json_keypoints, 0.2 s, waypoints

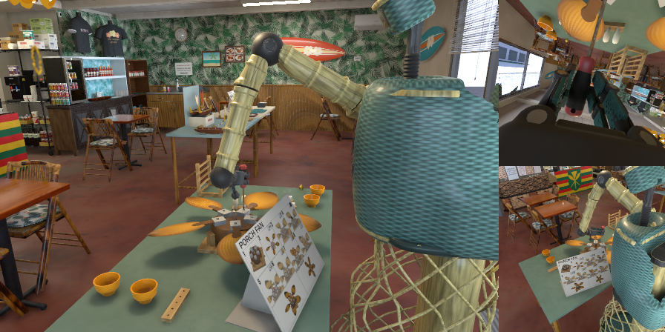R 633 -202 1026, -7 -94 -32, 100 -8 0, 32. Base. Camera 266 1191 1491, 22 -94 -27, -97 -23 -2
{"arm": {"points": [641.8, -88.3, 1064.4, 607.4, -199.6, 1025.7, 659.1, -203.6, 1025.9]}, "base": [0.0, 0.0, 0.000]}

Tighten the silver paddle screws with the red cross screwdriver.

{"arm": {"points": [657.6, -91.6, 1062.2, 613.5, -198.0, 1022.4, 655.0, -206.9, 1022.7]}, "base": [-0.1, 0.0, 0.000]}
